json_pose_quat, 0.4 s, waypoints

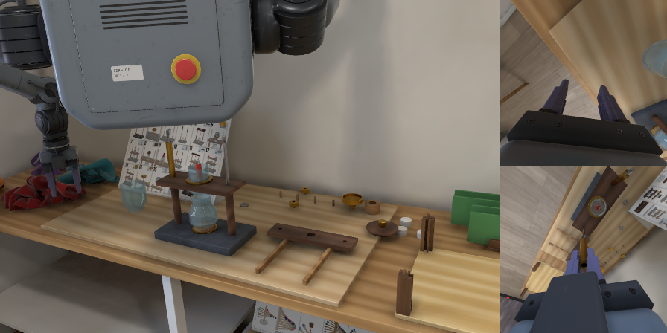R 270 -76 420, -1 0 -100, 96 27 0, 16. L 399 400 143, 0 0 -100, 27 -96 0, 56. Base. Camera -848 -170 611, 94 3 -33, 1 -100 -7
{"right": {"position": [0.270, -0.076, 0.420], "rotation": [0.004, -0.605, -0.796, 0.000], "gripper": 0.016}, "left": {"position": [0.399, 0.400, 0.143], "rotation": [0.001, 0.991, 0.137, -0.002], "gripper": 0.056}, "base": [0.000, 0.000, 0.000]}

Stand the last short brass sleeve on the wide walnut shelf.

{"right": {"position": [0.271, -0.077, 0.323], "rotation": [0.000, -0.605, -0.797, -0.004], "gripper": 0.000}}
